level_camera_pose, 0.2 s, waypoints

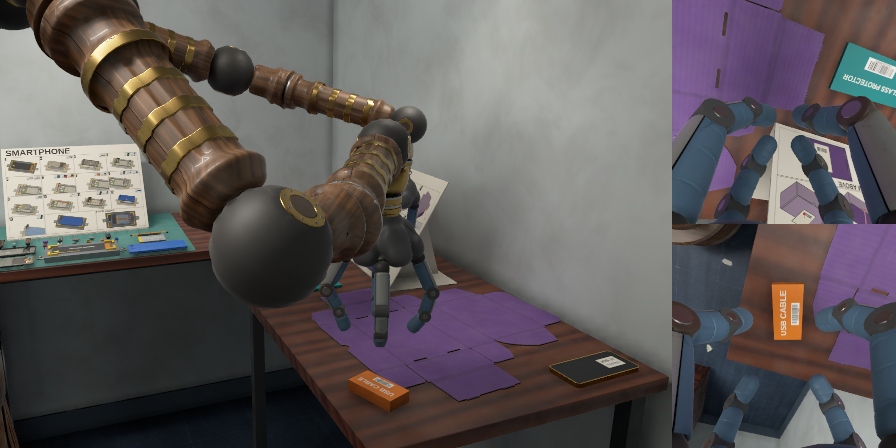R 73 400 915, 0 100 0, 100 0 -4, 89, tips 0 -55 179, 54 0 179, 0 54 179, -54 0 179. L 101 402 1358, -20 98 7, -98 -20 2, 30, tips 0 25 179, 24 0 179, 0 -24 179, -24 0 178. Base. Camera 538, 0 25 97, 100 -1 0
R518600479500600500600500496089t500500500i500500500m500500500r500500500 L525601589480598507402480502030t500500500i500500500m500500500r500500500 B500500500

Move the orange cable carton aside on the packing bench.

R518605478500600500600500497090i500500499m500500499r500500499 L525605589480598507402480502030
